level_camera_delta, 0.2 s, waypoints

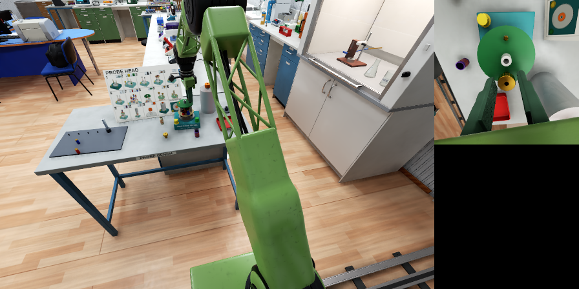R -151 522 911, 0 100 0, -36 0 93, 33. Base. Camera 679, 0 69 73, 100 0 0

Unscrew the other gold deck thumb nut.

R500500500500539500500 B500500500
